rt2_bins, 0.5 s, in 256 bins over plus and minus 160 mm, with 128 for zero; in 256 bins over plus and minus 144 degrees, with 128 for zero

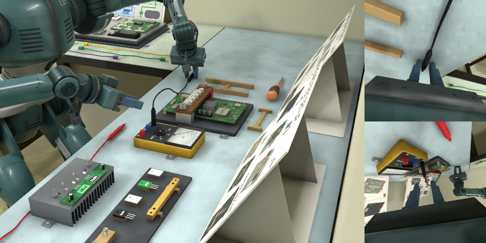R 435 2 912, 23 85 -48, -97 26 1, 28. L 292 446 815, -19 46 -87, -93 -38 0, 22. Base. Camera 1192 -788 1413, -54 71 -46, 80 61 0

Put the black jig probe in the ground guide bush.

0 128 128 128 128 128 128 190 128 128 129 128 128 128 255 128 128 128
